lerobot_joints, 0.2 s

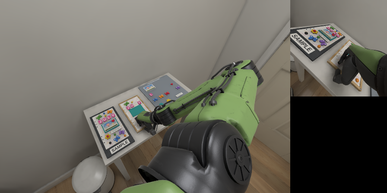R joints -53 83 134 -42 88, 311 -308 4, 0 8 -100, 100 -6 0, 12, tips 18 28 106, 17 67 108, 7 43 74, -10 40 66. Torso joints 678. Base. Head -51 48. Camera 98 -61 624, 42 -52 -75, -78 -63 0
{"j1.pos": -53.1, "j2.pos": 82.7, "j3.pos": 133.9, "j4.pos": -42.1, "j5.pos": 88.4, "grip.pos": 13, "thumb_x.pos": 17.6, "thumb_y.pos": 28.1, "thumb_z.pos": 106.3, "index_x.pos": 17.4, "index_y.pos": 67.4, "index_z.pos": 107.8, "middle_x.pos": 6.6, "middle_y.pos": 43.3, "middle_z.pos": 74.2, "ring_x.pos": -10.1, "ring_y.pos": 40.5, "ring_z.pos": 65.9, "t1.pos": 678.4, "forward.pos": 0.0, "left.pos": 0.0, "turn_left.pos": 0.0, "pan.pos": -51.2, "tilt.pos": 48.2}

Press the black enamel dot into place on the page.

{"j1.pos": -54.0, "j2.pos": 86.0, "j3.pos": 134.7, "j4.pos": -43.7, "j5.pos": 91.8, "grip.pos": 13, "thumb_x.pos": 17.5, "thumb_y.pos": 27.9, "thumb_z.pos": 106.3, "index_x.pos": 16.7, "index_y.pos": 67.9, "index_z.pos": 109.3, "middle_x.pos": 6.6, "middle_y.pos": 43.3, "middle_z.pos": 74.3, "ring_x.pos": -10.1, "ring_y.pos": 40.5, "ring_z.pos": 66.0, "t1.pos": 678.0, "forward.pos": 0.2, "left.pos": 0.0, "turn_left.pos": 0.0, "pan.pos": -51.1, "tilt.pos": 48.2}
